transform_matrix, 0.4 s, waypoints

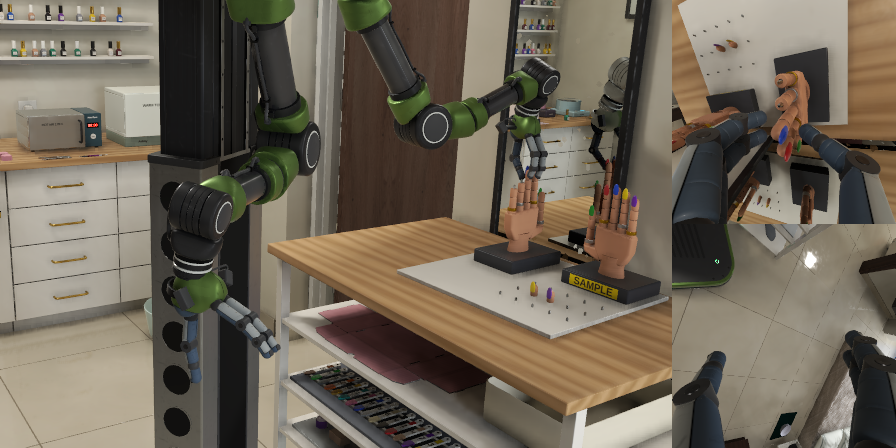R 142 -371 98, 50 0 -87, 87 0 50, 126, tips 0 -75 146, 12 74 147, -12 74 147. L 406 638 238, 19 -20 -96, -67 69 -28, 34, tips 0 25 145, 12 -27 146, -12 -26 146. Base. Camera 708 -1375 637, -36 89 -27, 92 38 4
right matrix: 0.001 0.866 0.501 0.142 1.000 0.000 -0.001 -0.371 -0.001 0.501 -0.866 0.098; gripper: 0.126; thumb: 0.000 -0.075 0.146; index: 0.012 0.074 0.147; middle: -0.012 0.074 0.147
left matrix: -0.720 -0.667 0.192 0.406 -0.694 0.691 -0.202 0.638 0.002 -0.279 -0.960 0.238; gripper: 0.034; thumb: 0.000 0.025 0.145; index: 0.012 -0.027 0.146; middle: -0.012 -0.026 0.146
base: 0.000 0.000 0.000

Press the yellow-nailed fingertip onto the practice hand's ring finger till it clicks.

left matrix: -0.720 -0.666 0.193 0.406 -0.694 0.691 -0.201 0.638 0.001 -0.279 -0.960 0.241; index: 0.012 -0.025 0.147; middle: -0.012 -0.025 0.146
